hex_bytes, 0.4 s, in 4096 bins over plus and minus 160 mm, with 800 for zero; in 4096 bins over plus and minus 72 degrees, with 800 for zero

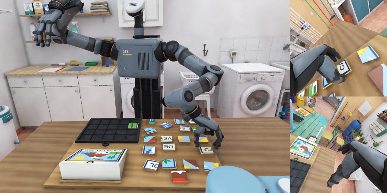R -380 44 837, 0 100 0, -30 0 -96, 96, tips 17 -13 122, 29 106 123, 6 107 125, -18 107 121. L 236 447 658, -1 100 1, -100 -1 6, 57, tips 17 -10 123, 27 -83 125, 6 -83 125, -13 -41 66. Base. Camera 497, -1 34 94, 100 3 0

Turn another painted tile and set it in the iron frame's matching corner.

8028047FD800800800000800800800800800800800800800800800800800801811800800800680800800800800800800800800800800800800800800800
